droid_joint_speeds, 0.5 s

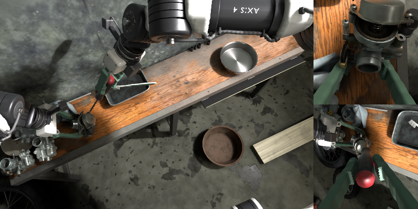R joints 161 0 -106 68 -46 30 -25, 753 144 243, 10 55 -83, 37 -79 -48, 26. L joints 147 34 -118 65 -64 36 -158, 763 322 27, -8 -34 -94, -97 22 0, 42. Torso joints 35. Camera 421 102 805, 35 -11 -93, -42 -91 -5

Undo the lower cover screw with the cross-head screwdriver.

[-0.23, -0.05, 0.48, -0.22, -0.53, -0.25, 1.61, 1.00, 0.00, 0.00, 0.00, 0.00, 0.00, 0.00, 0.00, 0.73, 0.000]
